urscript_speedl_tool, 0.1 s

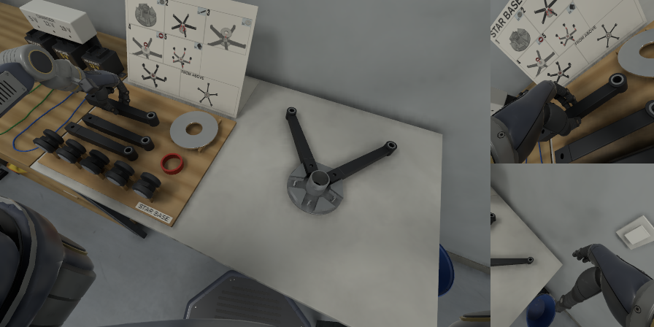R 489 257 288, 0 100 0, 16 0 99, 96, tips 15 -12 123, 21 106 124, 4 106 125, -13 107 122, -28 104 102. L -366 507 512, 0 100 0, -41 0 -91, 19, tips 15 -28 124, 23 -63 125, 3 -62 125, -10 -42 57, -22 -41 52. Base. Head 9 58. Camera 572, 0 85 53, 100 0 0

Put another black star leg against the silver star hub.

speedl(in_tool([0.000, 0.000, 0.000, 0.00, 0.00, 0.00]), a=5) # right
rq_move(0) # right
set_thumb([0.000, 0.000, 0.000]) # right
set_index([0.000, 0.000, 0.000]) # right
set_middle([0.000, 0.000, 0.000]) # right
set_ring([0.000, 0.000, 0.000]) # right
set_little([0.000, 0.000, 0.000]) # right
speedl(in_tool([0.156, -0.018, -0.109, 0.00, 0.00, 0.04]), a=5) # left
rq_move(244) # left
set_thumb([0.000, 0.000, 0.000]) # left
set_index([0.000, 0.000, 0.000]) # left
set_middle([0.000, 0.000, 0.000]) # left
set_ring([0.000, 0.000, 0.000]) # left
set_little([0.000, 0.000, 0.000]) # left
set_base([0.000, 0.000, 0.00])
set_head([0.00, 0.00])
